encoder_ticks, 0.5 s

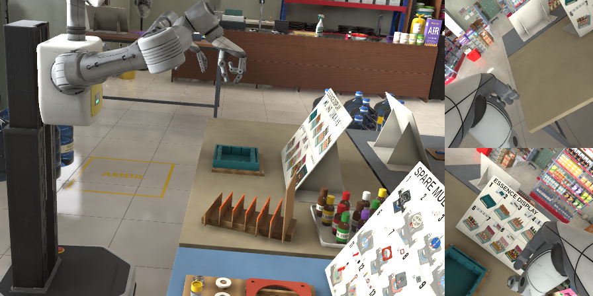R joints 96 64 -64 127 75 -93 87, 592 -139 332, 3 0 -100, 100 -7 3, 4, tips 16 36 134, 17 65 135, 7 47 81, -11 44 71. L joints 1 73 34 133 78 -97 33, 453 500 247, 0 0 -100, -100 0 0, 104, tips 9 10 133, 25 -112 135, 7 -113 135, -11 -113 131. Torso joints 631. Base. Camera 447 -1812 655, 7 94 -32, 100 -5 7
3141,2779,1316,3498,2905,995,3043,4,16,36,134,17,65,135,7,47,81,-11,44,71,2062,2880,2439,3558,2936,941,2418,104,9,10,133,25,-112,135,7,-113,135,-11,-113,131,631,0,0,2048

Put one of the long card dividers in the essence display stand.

3036,2931,1327,3486,2856,1076,2929,4,17,36,134,17,65,135,7,47,81,-10,44,72,2062,2879,2438,3557,2934,941,2417,104,9,10,133,25,-112,135,7,-113,135,-11,-113,131,632,0,0,2048
